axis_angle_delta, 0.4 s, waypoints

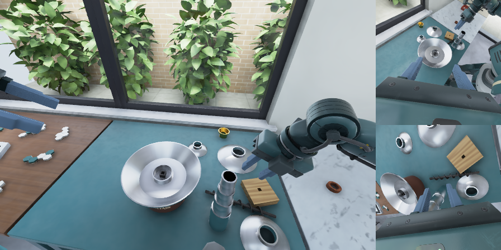R 402 -126 183, 19 32 -93, -21 -91 -36, 40. L 318 312 374, 36 -69 -63, -89 -46 0, 76. Base. Head 8 36. Camera 116 12 524, 80 12 -59, 14 -99 0

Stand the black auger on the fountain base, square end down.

right position: -1.0 -3.3 -3.7; rotation: 0.25 0.44 -0.87 25.5
left position: 0.0 0.0 0.0
base: 0.0 0.0 0.0
head: 0.0 -0.1
